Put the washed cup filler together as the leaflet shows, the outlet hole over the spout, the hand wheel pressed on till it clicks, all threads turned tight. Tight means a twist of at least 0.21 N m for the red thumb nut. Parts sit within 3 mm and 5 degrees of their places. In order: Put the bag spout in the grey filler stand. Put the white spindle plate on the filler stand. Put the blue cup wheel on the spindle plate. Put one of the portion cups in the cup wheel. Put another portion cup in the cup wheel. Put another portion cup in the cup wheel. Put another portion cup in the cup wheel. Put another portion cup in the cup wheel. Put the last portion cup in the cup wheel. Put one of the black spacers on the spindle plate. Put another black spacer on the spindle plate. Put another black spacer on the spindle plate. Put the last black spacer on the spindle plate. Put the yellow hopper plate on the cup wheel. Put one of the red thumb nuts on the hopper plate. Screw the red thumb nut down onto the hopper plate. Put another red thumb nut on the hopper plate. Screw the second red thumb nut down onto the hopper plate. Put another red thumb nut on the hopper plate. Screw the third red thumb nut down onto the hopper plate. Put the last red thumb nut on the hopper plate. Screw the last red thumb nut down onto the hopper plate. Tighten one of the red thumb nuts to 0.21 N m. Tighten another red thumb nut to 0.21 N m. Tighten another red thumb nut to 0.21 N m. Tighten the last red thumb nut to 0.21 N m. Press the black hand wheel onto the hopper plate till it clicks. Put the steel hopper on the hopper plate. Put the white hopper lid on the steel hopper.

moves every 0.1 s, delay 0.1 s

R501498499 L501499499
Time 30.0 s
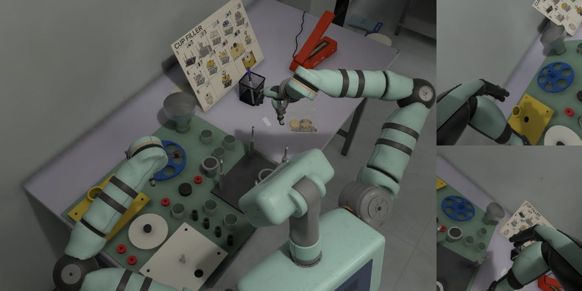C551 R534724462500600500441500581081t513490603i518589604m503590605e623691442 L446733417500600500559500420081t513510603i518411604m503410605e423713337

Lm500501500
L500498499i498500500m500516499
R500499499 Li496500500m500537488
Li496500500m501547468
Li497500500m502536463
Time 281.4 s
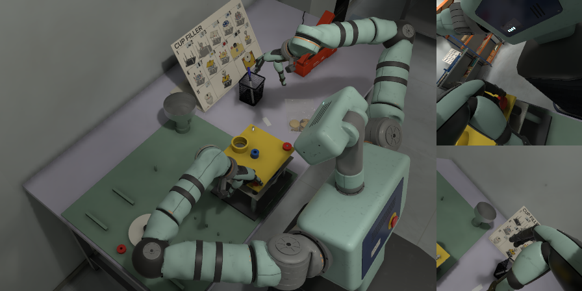C551 R538724500500600499422500563081t513490603i518589604m503590605e628691503 L514764420500600500407500463063t513510603i514406602m505463562e460723349

L496499515i498508503
L503499520i498504501
L507499520i496498499
L518499514i497493498
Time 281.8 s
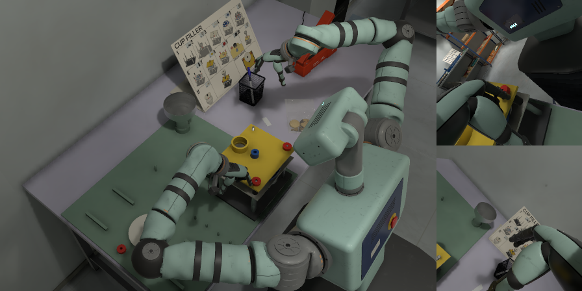C551 R537724500500600500422500563081t513490603i518589604m503590605e628691503 L510764424500600500407500464056t513510603i516419607m505463562e460724352

L527498506i496488496
L520498494i499485495
L508499483i502488496
L499499479i503491497
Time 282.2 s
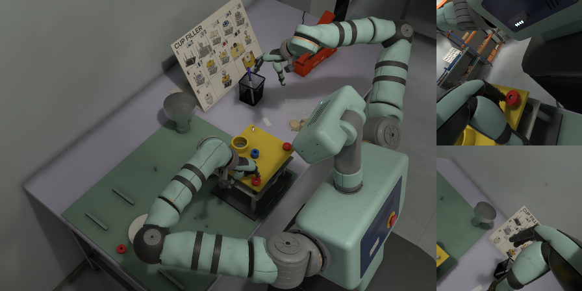C551 R537725501500600499422500563081t513490603i518589604m503590605e628691503 L517764428500600500407500463059t513510603i510414604m505463562e460724358

L494499481i504495499
L484500486i504499500
L476500494i501503501
L484499505i500507503
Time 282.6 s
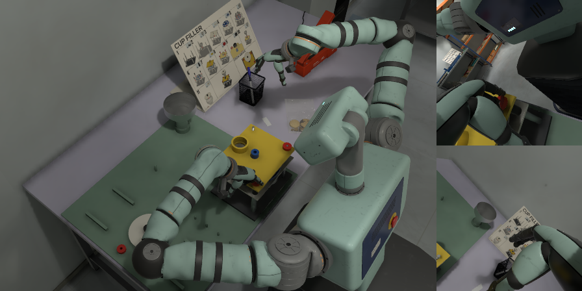C551 R538724500500600499422500563081t513490603i518589604m503590605e628691503 L514764420500600501407500463065t513510603i514403600m505463562e460724349

L497498514i498509504
L503499520i495508503e500498521
L505501521i491506502
L515501519i485503500
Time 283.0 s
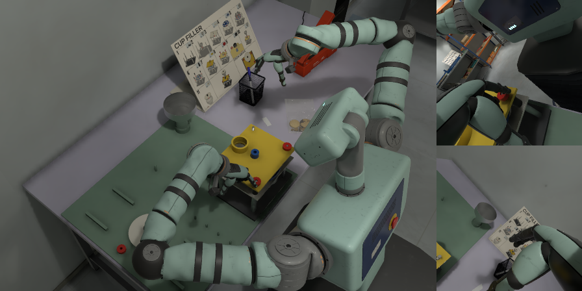C551 R537724499500600500422500562081t513490603i518589604m503590605e628691503 L511763423501600500406501465061t513510603i526411604m505463562e460724352

L523502515i480500499
L517502506i478496498
L504501495i479498498
L498499484i488503498
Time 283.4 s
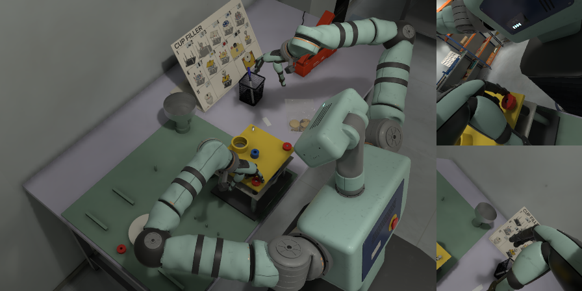C551 R537725500500600499422500563081t513490603i518589604m503590605e628691503 L518764427500600500406500465061t513510603i515411604m505463562e460724358

L494499479i494504499
L484499482i496507501
L474499491i497509502
L479500506i497510503
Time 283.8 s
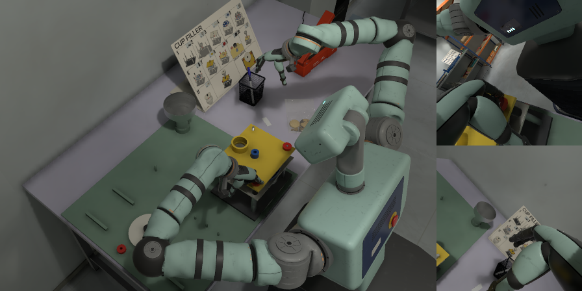C551 R538724500500600499422500563081t513490603i518589604m503590605e628691504 L515764420500600500407500464063t513510603i509406601m505463562e460724349

L491501518i494510502
L501500524i498501500
L508497522i502495499
L520497510i503493498
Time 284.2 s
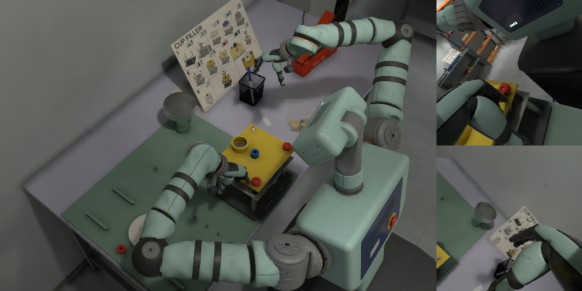C551 R537725500500600499422501563081t513490603i518589604m503590605e628691504 L510764426500600500407500464057t513510603i509418606m505464562e460725353

L529498499
L520499496i502497499
Li503495499
L501499499i501496499
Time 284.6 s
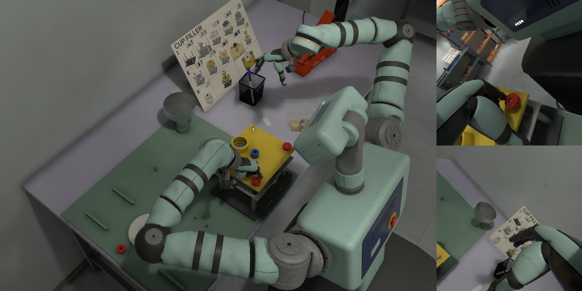C551 R538724500500600499422500563081t513490603i518589604m503590605e628691503 L519764428499600500407499463059t513510603i512415605m505463562e460724359

hold
L500498498
L498498492
L496498486
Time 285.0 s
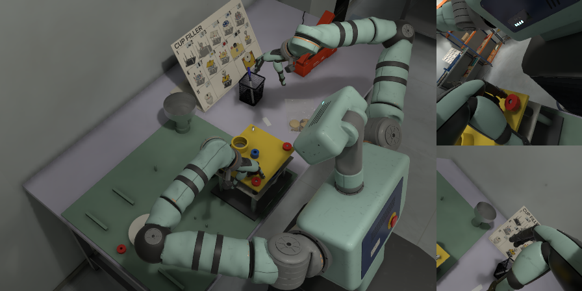C551 R537725500500600499422500563081t513490603i518589604m503590605e628691503 L519764428500600500407500463061t513510603i513411604m505463562e460724359

L496499482
L494499482
L484499486i501504502
L476499492
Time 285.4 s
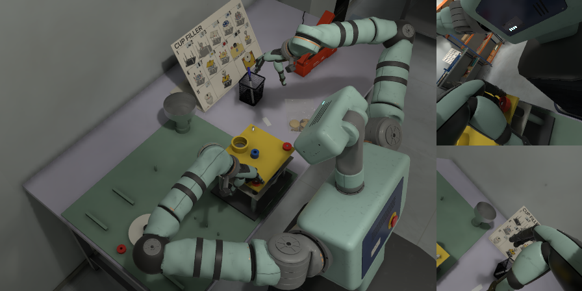C551 R538725500500600499422500563081t513490603i518589604m503590605e628691503 L517764422500600500407500463062t513510603i513408602m505463562e460724352

L483499504i499506502
L496499515i498506502e500499515
L502500520
L507499520500499500500
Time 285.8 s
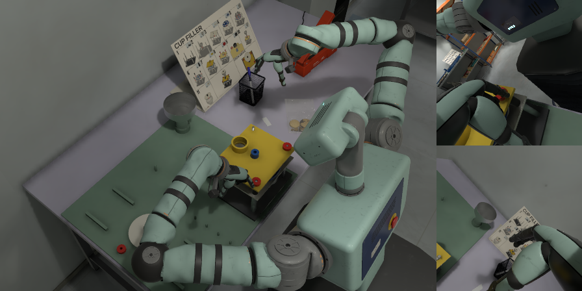C551 R537724499500600500422500563081t513490603i518589604m503590605e628690503 L510764422500600500407500464058t513510603i517416606m505463562e460724350

L518499514i496493498
L527498506i496488496
L521498494i498485495
L508499483i501489496
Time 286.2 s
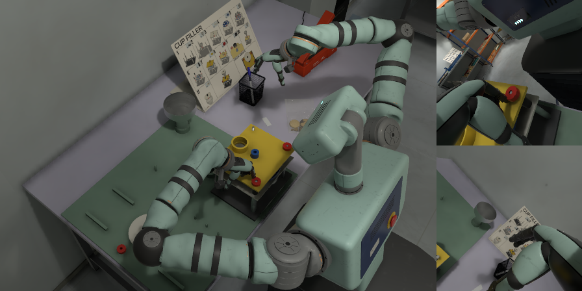C551 R537725500500600499422501563081t513490603i518589604m503590605e628690503 L516764429500600500407500463057t513510603i510418606m505463562e460724358

L499500477i502491497
L494500477
L482499487i502497499
L473499500i501502501
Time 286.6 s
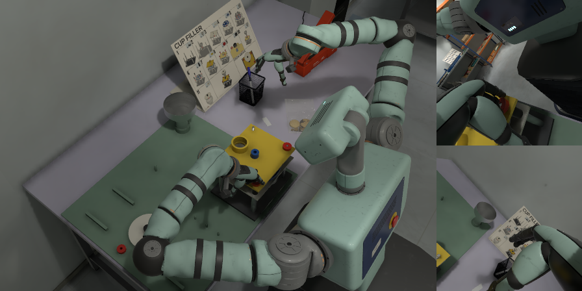C551 R538724500500600499422500563081t513490603i518589604m503590605e628690503 L517764421500600501407500463063t513510603i512407602m505463562e460724350

L478499514i500505502
L488499524i497508503
L503500528i491507502
L518499524
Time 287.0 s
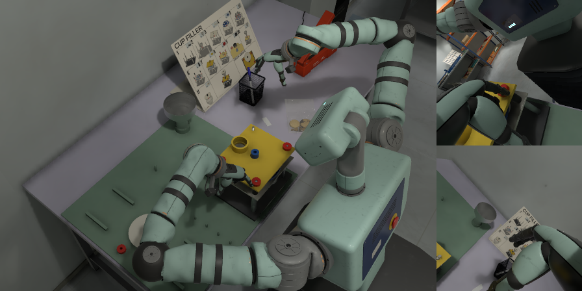C551 R537724499500600500422500563081t513490603i518589604m503590605e628690503 L508764424501600501407501464061t513510603i517411604m505463562e460725351

L527498509i497499500
L528498494i499499500e501494507
L518498491i500499500
hold
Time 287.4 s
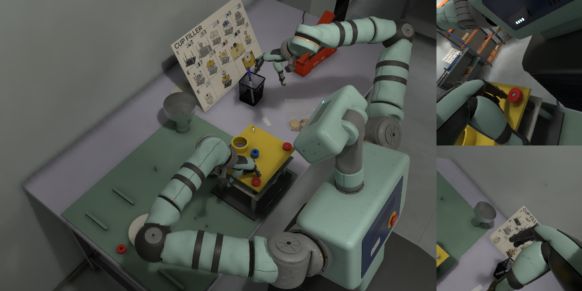C551 R538725500500600499422500563081t513490603i518589604m503590605e628691503 L517764430500600500407500463060t513510603i512412604m505463562e461724359

hold
hold
hold
hold
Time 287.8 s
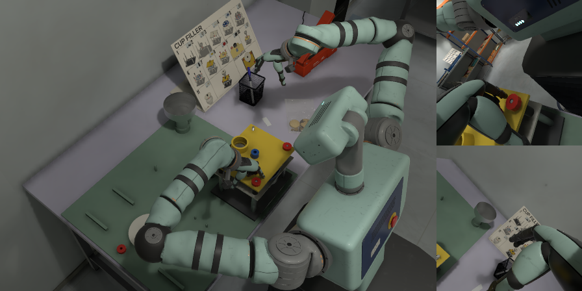C551 R537725500500600499422500563081t513490603i518589604m503590605e628691503 L519764429500600500407500463060t513510603i513411604m505463562e461723359

hold
L501498499
hold
L501499499
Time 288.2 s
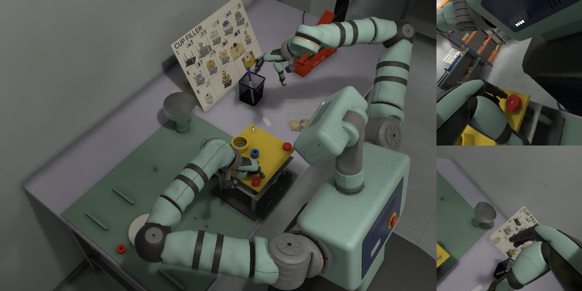C551 R537724500500600499422500563081t513490603i518589604m503590605e628691503 L519764429500600500407500463060t513510603i513411604m505463562e461723359

hold
hold
L500489499t500495501i500505501
L498481498t500490501i500511501
L490481495t500488501i500511501
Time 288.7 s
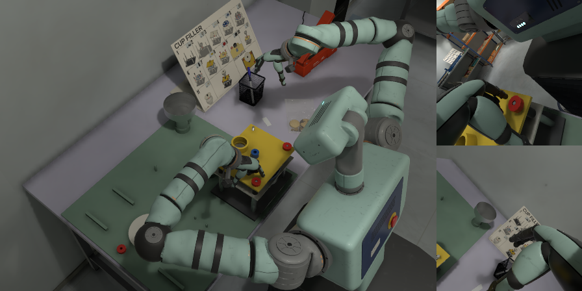C551 R537725500500600499422500563081t513490603i518589604m503590605e628691503 L519761429500600500407500463056t513508604i513415605m505463562e461722359

L481485492500499500500t500488500i500512500
L468492487500495500500t500489500i500512500
L457500484500491500500t500499500i500502500
L452507482499487500500t500494500i500506500m500500499
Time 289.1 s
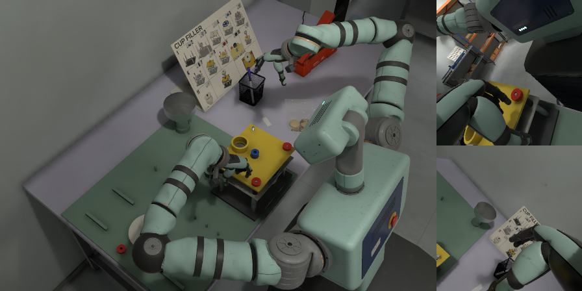C551 R538725500500600499422500563081t513490603i518589604m503590605e628691503 L508757425500600501409501458034t513493605i513430605m505463562e461720352

L451511482499484500500t500498500i500502500m501500500
L452513482500483501500t500497500i500504500
L453515482500483501500t500497500
L453517482499483501500t500498500i500503500
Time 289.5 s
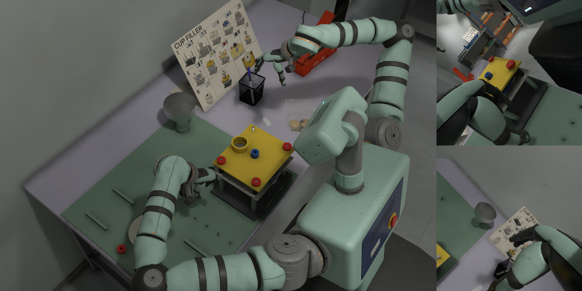C551 R537724500500600499422500563081t513490603i518589604m503590605e628691503 L486762418501600500422501438031t513491605i513433605m506463562e462722334

L453518483499483501500t500494499i500507499m500500498e507500478
L454519484500484501500t500501500i500501500m499500500
L454520484500484501500t500499500i500498500
L455521483500483501500
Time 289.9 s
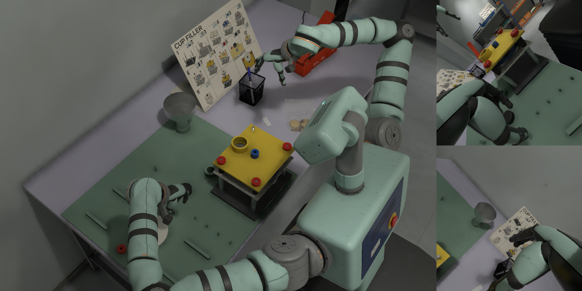C551 R537724500500600499422500563081t513490603i518589604m503590605e628691503 L465771410501600500440501420026t513488604i513437605m505463562e465723324

L455521483500483501500
L455522484500483501500
L456523485500483501500
L457524485500483501500
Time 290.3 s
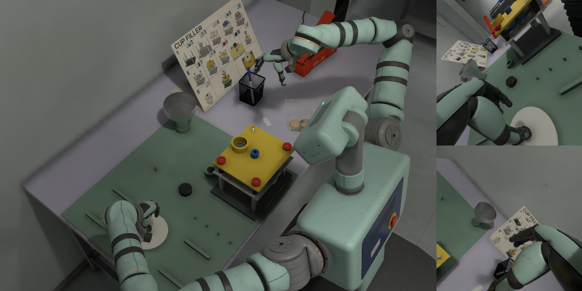C551 R537724500500600499422500563081t513490603i518589604m503590605e628691503 L444781403501600500462500407027t513488604i513434605m505463562e467726319

L458526485500484501500
L462526487500487501500
L467525488499491501500
L477521492
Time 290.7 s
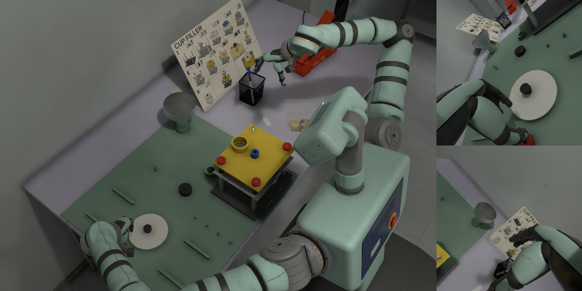C551 R537724500500600499422500563081t513490603i518589604m503590605e628691503 L426793397501600500483500402027t513488604i513434605m505463562e466732320

L487516496500499501500e496510511
L495508499
hold
hold
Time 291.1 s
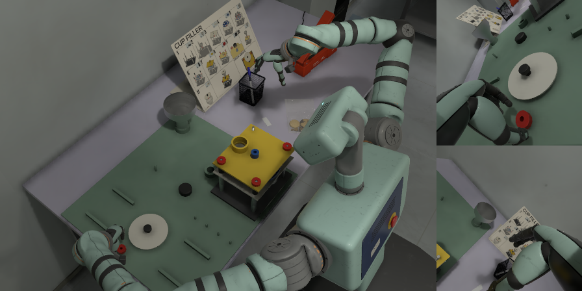C551 R537724500500600499422500563081t513490603i518589604m503590605e628690503 L421799395501600500485500401027t513488604i513434605m505463562e465736323

hold
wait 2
L501498501
L501498502
hold
